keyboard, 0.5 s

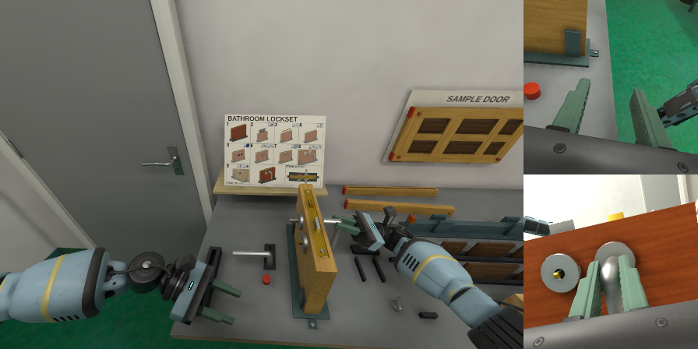R 230 441 384, -95 -32 4, 5 0 100, 18. L -68 499 185, 90 40 -17, -20 4 -98, 43. Base. Head 2 35. Camera 1431, 0 57 82, 100 0 0

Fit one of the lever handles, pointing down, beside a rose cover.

R> a16 w1 x18
